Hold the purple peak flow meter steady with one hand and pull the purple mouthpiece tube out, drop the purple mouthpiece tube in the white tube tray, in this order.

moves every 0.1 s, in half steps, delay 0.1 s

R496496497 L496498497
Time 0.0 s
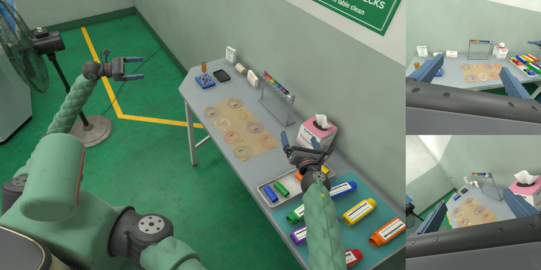C549 R582690414501507600596527497110e550679237 L428676510598507517517509402110e293765480

R498494498 L496494497
R498484500e507490507 L498484500e504490501
R496472499e509476508 L498474500e504478501
R496462497e507464507 L496462497e504468499
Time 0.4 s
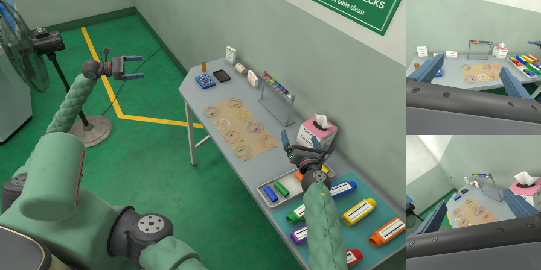C549 R582688414501507600596527497110e550678237 L428674510598507517517509402110e293764480

R496452497e507456507 L496452497e504458501
R498442500e507450509 L496444497e505450505
R498446500e507452509 L496448499e507454505
R498450500e507456507 L498452500e506458503
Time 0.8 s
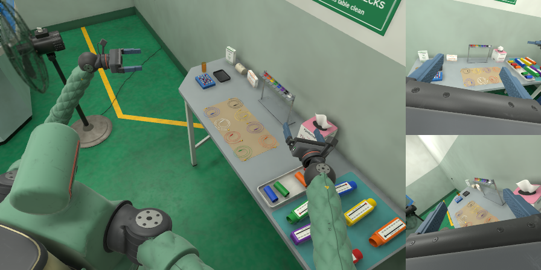C549 R582678414501507600596527497110e549669237 L428663510598507517517509402110e293755481

R496454497e507458507 L498454500e506460501
R496456497e507460507 L496456497e504460501
R496454497e507460507 L496456497e504460501
R496454499e509460510 L496456497e504460501
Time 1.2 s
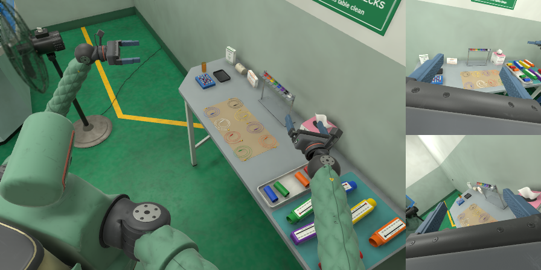C549 R582668414501507600596527497110e549659237 L428654510598507517517509402110e294745481

R496454499e509458510 L496456499e504460501
R498456500e509458510 L496456499e504460501
R498458498e509462508 L498458498e506462501
R496454497e507458507 L498454498e506460501
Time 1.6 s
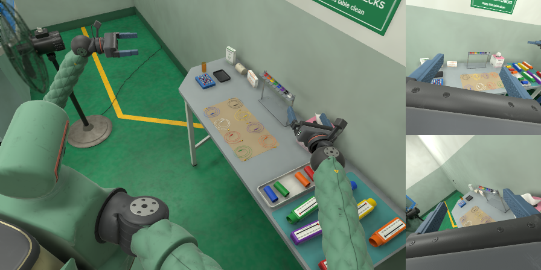C549 R582659414501507600596527497110e549650237 L428645510598507517517509402110e293736481

R496452497e507456507 L496454497e504458501
R496452497e509458510 L496454499e504458501
R496458499e509462510 L496458499e504462499
R498466500e511468510 L496466497e503468496
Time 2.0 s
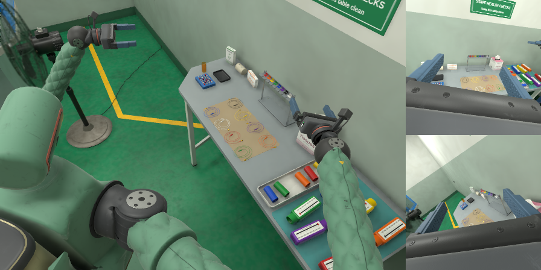C549 R582650414501507600596527497110e549640237 L428635510598507517517509402110e293727481

R498476500e511478508 L496476497e503478496
R496488497 Le502492498
hold
hold
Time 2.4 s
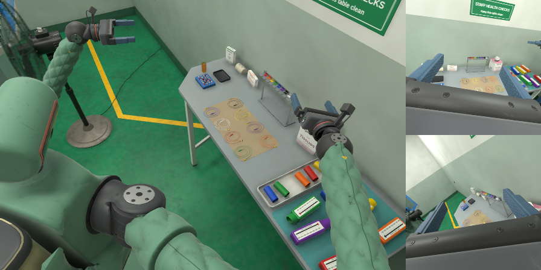C549 R582646414501507600596527497110e550635237 L428632510598507517517509402110e293721480

hold
hold
R500508488498504500500
R502524476496508499500
R505546456490516500500
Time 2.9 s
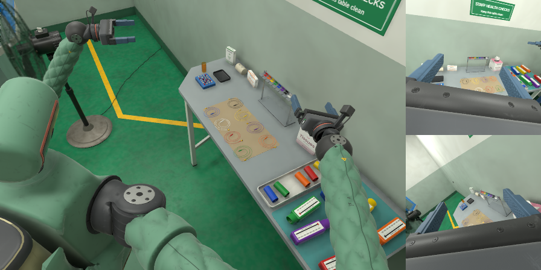C549 R582648412503508600596527495110e549635236 L428632510598507517517509402110e293721480

R510570439483526503497
R511580431481530503500
R511580431481530503488
R511584431479532503500
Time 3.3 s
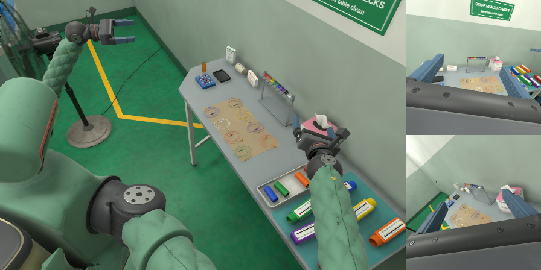C549 R585664400521519596593527474098e540631228 L428632510598507517517509402110e293721480

R513584431479532503491 L500498500
R511580433479530503500e478468496
R509584431479530505492
R507584430479532503500
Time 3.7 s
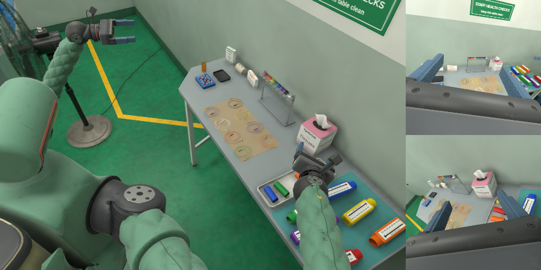C549 R588683385541534585583524450081e531624224 L428632510598507517517509402110e293721480

R505582432479532503491
R505582432481530503500
R505584432479530503491
R502584436479532505500e525496520
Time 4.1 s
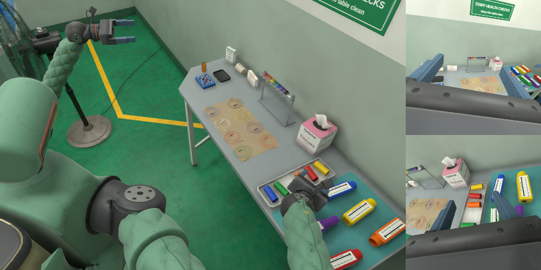C549 R589702370558546567569517429063e529621223 L428632510598507517517509402110e293721480

R498586435479532505497
R496588437479532503500
R494588440481530503500e547518532
R487594445483526503500e551532533
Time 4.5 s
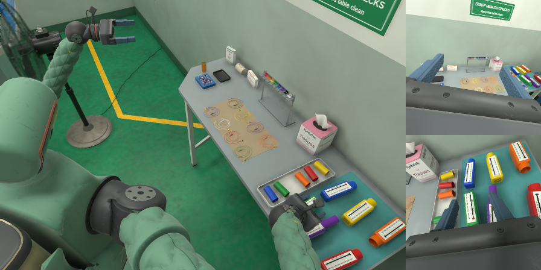C549 R589721357570556545550507414060e533621226 L428632510598507517517509402110e293721480

R481592454486522502500e555538533
R482566471492512501500e542532527
R484540485
R489518494
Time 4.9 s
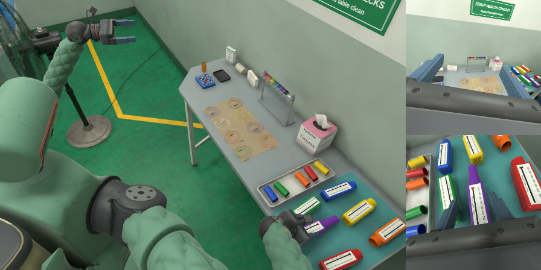C549 R587738348574560531539500408060e541628231 L429632510598507517516509402110e293721480

hold
hold
hold
hold
hold
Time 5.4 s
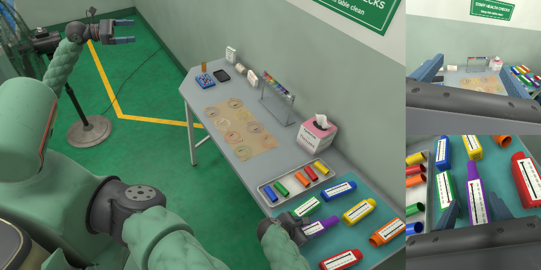C549 R586740348574560531538500408060e543629232 L428632510598507517517509402110e293721480

R496494497
hold
R496494497
hold
hold
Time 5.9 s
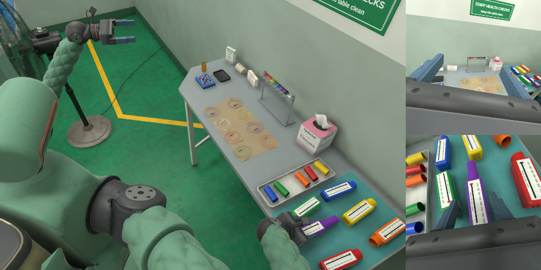C549 R585740348574560531539500408060e542628232 L428632510598507517517509402110e293721480

hold
R493512495500502500500
R487530490
R487544490e526530516
R489548492e528534517
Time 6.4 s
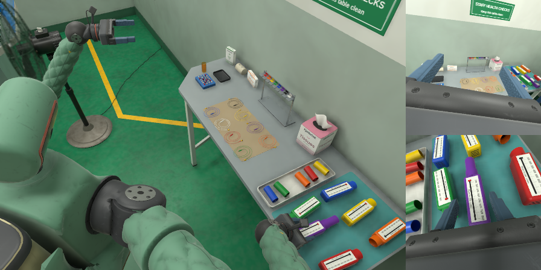C549 R584743347574560530538500407060e544630233 L428632510598507517517509402110e293721480

R491538492
R494522497
R496508499
hold
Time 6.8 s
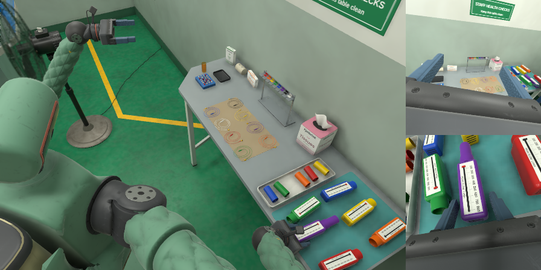C549 R583751345574560530538500407060e548635235 L429632510598507517517509402110e293721480

hold
R498496498500502500460
R498496498500502500460
R498496500500500500460
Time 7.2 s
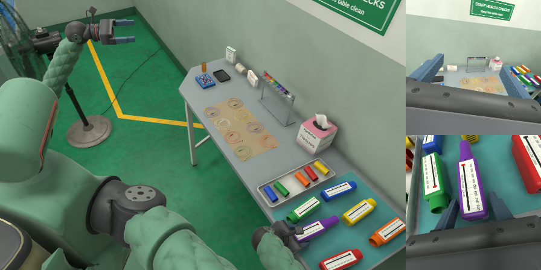C549 R583752345574560530537500407060e548635235 L428632510598507517517509402110e293721480

R498498500500500500460
R498498498500500500490
R498498498500500500490
R498498498500500500490
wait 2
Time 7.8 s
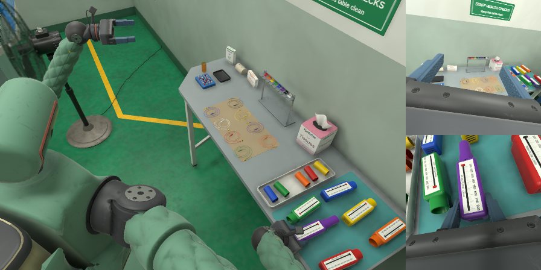C549 R583752346574560530537500407044e548635235 L428632510598507517517509402110e293721480

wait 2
R500486500
R504472503 L498498498
R507448507500498500500e482480487 L510502491500502500500
R508430511500494498500e473470481 L525510484502508502500
R507426519500484498500e468458483 L551526472503516507500
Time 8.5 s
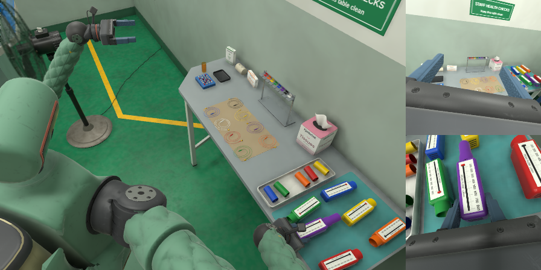C549 R584747346574561530538500407044e545632233 L430632510598507517516509402110e294722481

R502432527502472500500e462454484 L577540460505524509500
R496444528502466500500e465456488 L589544454504528511500
R491450529500462498500e471460491 L591544452504530513494
R486458534500462498500 L587544451504530513500
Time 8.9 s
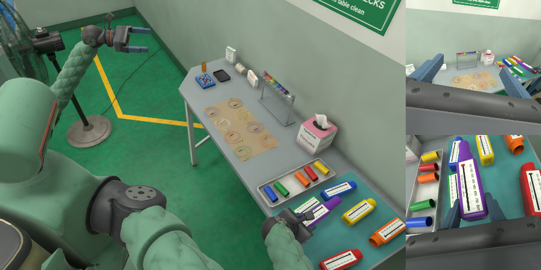C549 R585733352567561542553500415044e537622229 L445641502599513501499512401110e305723483

R482464538502464500500 L585546451504530511487
R477470539502464500500 L583544453504530511500
R475472541500464498500 L583544453504530513493
R473476542500464498500 L583546453506530513500
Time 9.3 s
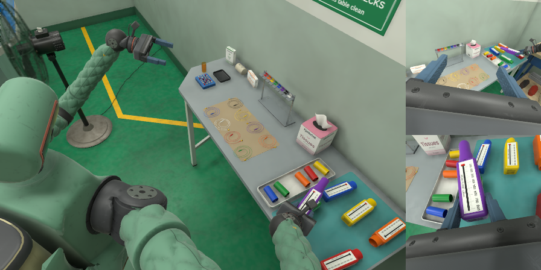C549 R582726359555560557572500431044e533615230 L462650493596521482478514403097e322724486

R473482544502464500500 L581546452506530513493e592500505
R471486544502464500500 L583548451504530513500
R469488544500464500500 L581548452504530513493
R467488543500464500500 L579548452504530511500
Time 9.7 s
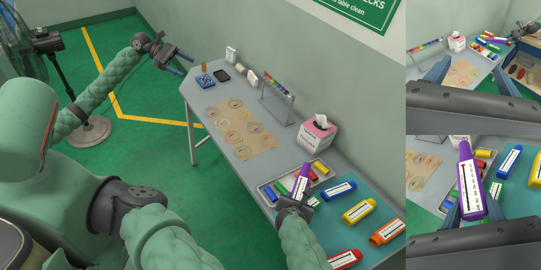C549 R576722370536560571590500456044e535612233 L484662482585533459453514413083e341723488

R467490543502464500500 L579548452506530511493
R467492541502466500500 L577548452506530513500
R465492541500464500500 L577548450504530513493
R467494541500464500500 L575550451504528513500
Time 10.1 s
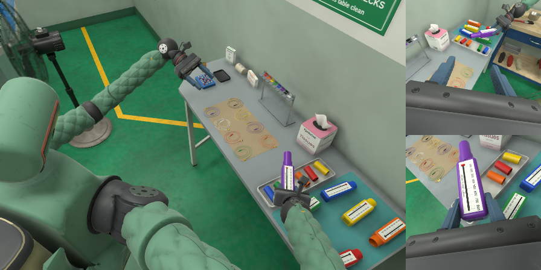C549 R570721380515560578598500481044e540611238 L502673471570542442432512427069e360721487

R467494541502464500500 L573552451506530511494
R465496541502464500500 L573554449506530511500
R465494541500466500500 L571554449506530513500e604482468
R465494543500464498500e548510554 L568556446506530513500
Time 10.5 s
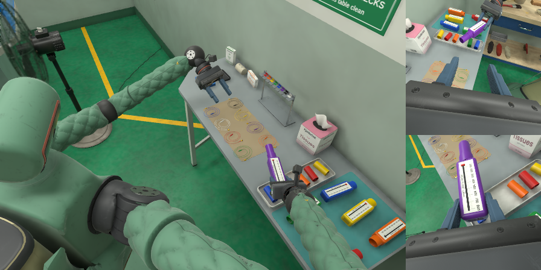C549 R563721389493560580600500508044e547613244 L519685461551549430417507445056e380717483

R465496541502466498500e548516552 L563558447504526511500
R470496534502474500500e542520543 L560564445503520509500
R478494523500486500500e529518531 L551562448503514505500
R488494510500494500500e519514519 L531548458
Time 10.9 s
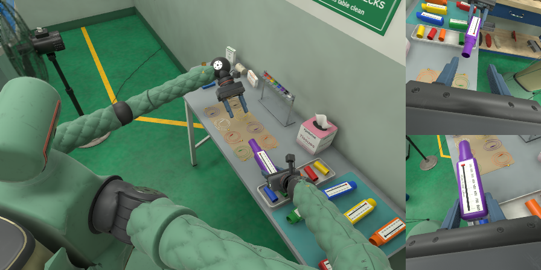C549 R557721397476560576595500530044e555613254 L532697451533554423408501461056e399714475

L515528472502500500500
L502512486
hold
R498498500 L498498500
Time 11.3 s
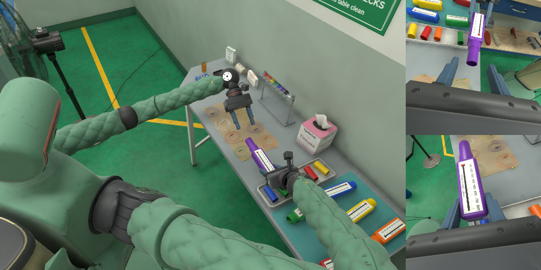C549 R555720399473560575594500534044e556614255 L539707443529556422406500465056e404717472

hold
hold
hold
L496494497
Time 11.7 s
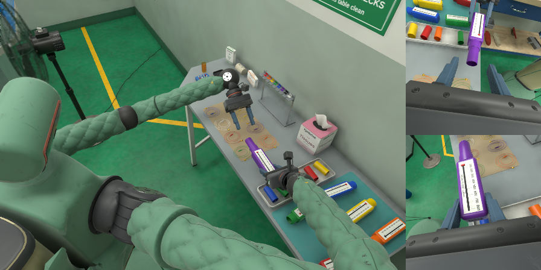C549 R555721399473560575594500534044e556614255 L539708443529556422406500465056e404717472

L494492497
hold
hold
L496498497
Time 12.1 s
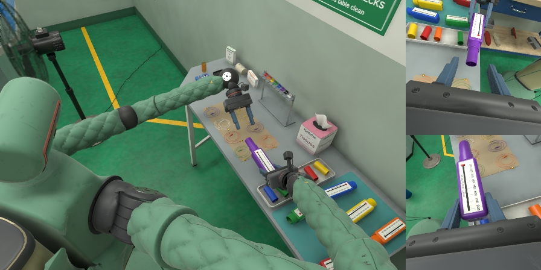C549 R555721399473560575594500534044e556614255 L539707443529556422406500465056e403717472

L499504492
L503514484
L506524473
L509530467
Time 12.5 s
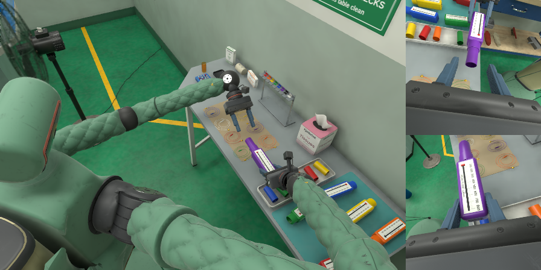C549 R555721399473560575594500534044e556614255 L539709441529556422406500465056e404718471

L512532463
L512534463
L510530465
L507522471500500500500
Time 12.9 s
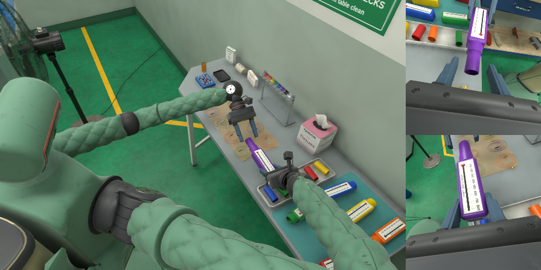C549 R555721399473560575594500534044e556614255 L543718433529556422406500465056e405722468

L504514478
L502508486
hold
L499496496
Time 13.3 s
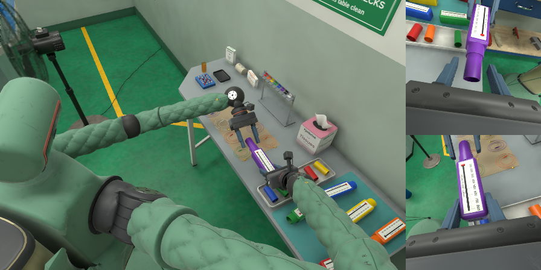C549 R555721399473560575594500534044e556614255 L544721429529556422406500465056e406725466

L496496497500500500460
L496496497500500500460
L498496500500500500460
L498496500500500500460
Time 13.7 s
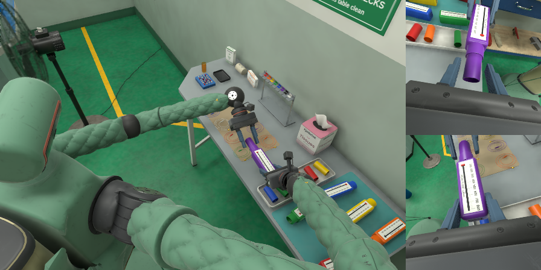C549 R555721399473560575594500534044e556614255 L544721429529556422406500465047e406725466

L498496500500500500471
hold
L496496497
hold
hold
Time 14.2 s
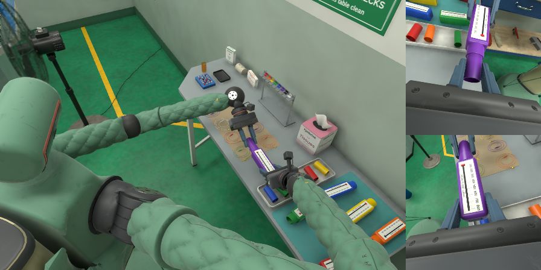C549 R555721399473560575594500534044e556614255 L544721429529556422406500465029e406724466

hold
L495496503
L494496511
L491496519
L488498526
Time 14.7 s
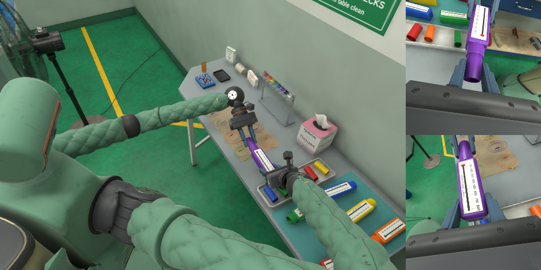C549 R555721400473560575594500534044e556614255 L544721429528556422406500466029e406724466

L484496534
L482496536
L485498532
L487498528
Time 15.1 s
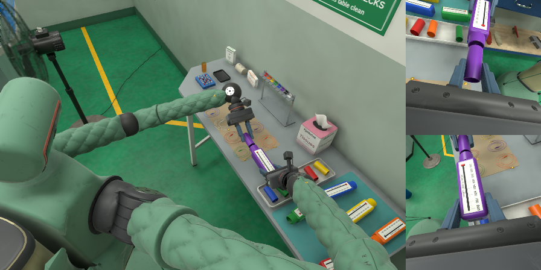C549 R555721399473560575594500534044e556614255 L541721436529556422406500465029e404724468

L491496521
L492496513
L493496505
L496496501
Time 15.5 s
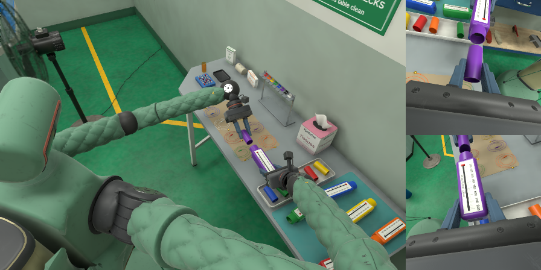C549 R555721399473560575594500534044e556614255 L540721440529556422406500465029e402723469

hold
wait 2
Le505482507
Le499464520
Le498452526
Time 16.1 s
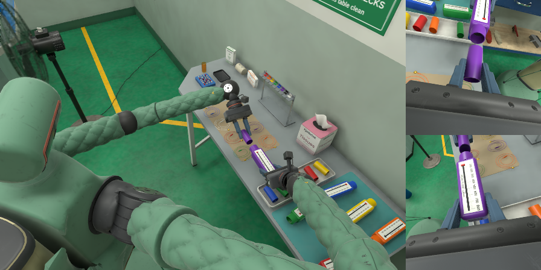C549 R555721399473560575594500534044e556614255 L540721441529556422406500465029e402722470

Le498450524
Le501452520
R501496496 L498496498e503456517
R503494492500506500500 L505498493500498500500e509466508
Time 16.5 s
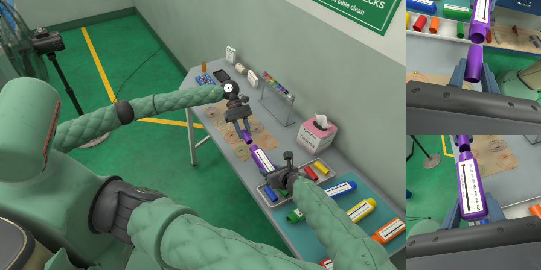C549 R555721399473560575594500534044e556614255 L540721441529556422406500465029e399711477

R510494485500514500500 L512498486500496500500e516478499
R518496475502524500500 L524498476500492498500
R526500466502532500500 L534498467500488498500
R528500462500534500500 L538498464500488500500
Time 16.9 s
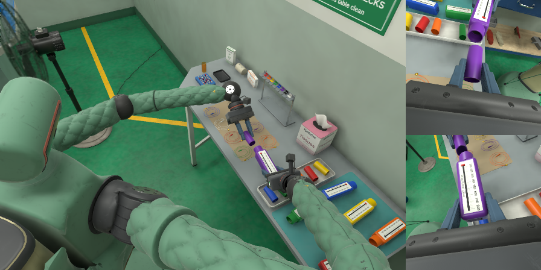C549 R558720396480560578597500524044e553613251 L543721438531556423407500462029e400706478

R529502460500536500500 L538502466500488500500
R528502462500536500500 L536504467500488500500
R528502462500534498500 L536502467500486500500
R526504462498534498500 L537502470500486498500
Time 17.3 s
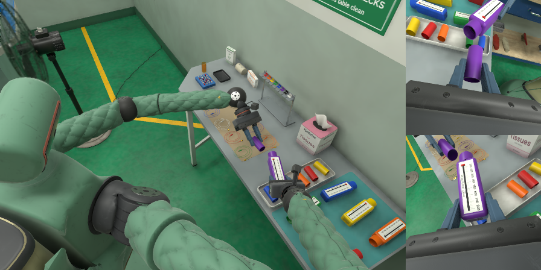C549 R565721388502560580600501498044e546613244 L552722430538556426411499454029e405707475

R526504462500534500500 L538502466500488498500
R527504460500534500500 L536504465500488500500
R527504458500536500500 L536506467500488500500
R525506457500536500500 L536506467500488498500
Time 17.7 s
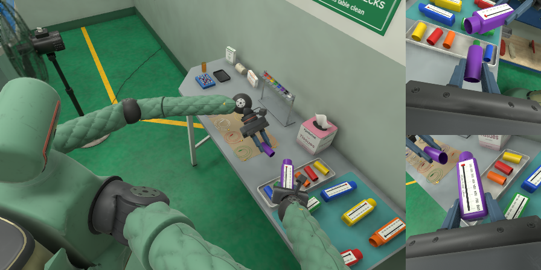C549 R571723381520560578597500475044e541613238 L559723424544556430415500447029e410707472

R525506459500534500500e498516489 L536506467500488498500
R525506457500534498500e500518490 L536508467500486500500
R523508457500534498500e503516494 L536510467502488500500
R523508457500536500500e507518497 L535510469502488500500
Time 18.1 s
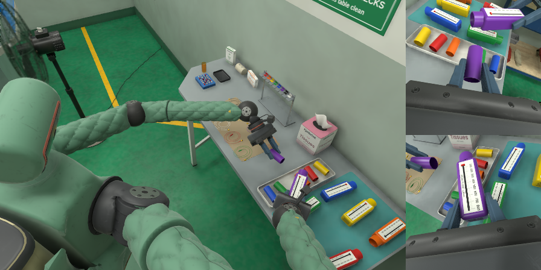C549 R577725372539560570587501451044e538615234 L568726417550555434420500439029e415707468

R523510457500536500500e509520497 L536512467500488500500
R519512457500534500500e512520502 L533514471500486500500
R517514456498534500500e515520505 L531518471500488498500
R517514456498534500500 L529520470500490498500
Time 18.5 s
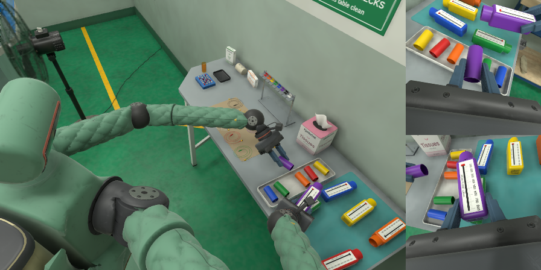C549 R583728361558560555569501427044e537618232 L577730410557556440427499431029e421706464

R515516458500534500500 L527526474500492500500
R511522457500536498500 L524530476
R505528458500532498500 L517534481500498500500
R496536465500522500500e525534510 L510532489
